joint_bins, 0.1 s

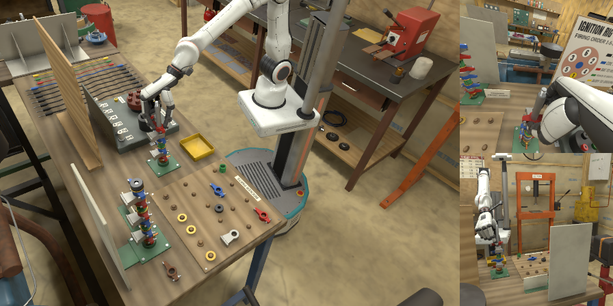R joints -10 5 118 21 19 -3, 635 184 210, 4 38 -92, 99 -10 0, 12, tips 22 42 176, 22 88 178, 10 64 89, -14 60 79, -31 59 72. Torso joints 502. Base. Camera 755 1105 983, -30 -64 -71, -93 35 8

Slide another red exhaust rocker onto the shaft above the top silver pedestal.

128 129 127 129 129 127 0 128 128 128 128 128 128 128 128 128 128 128 128 128 128 128 128 128 128 128
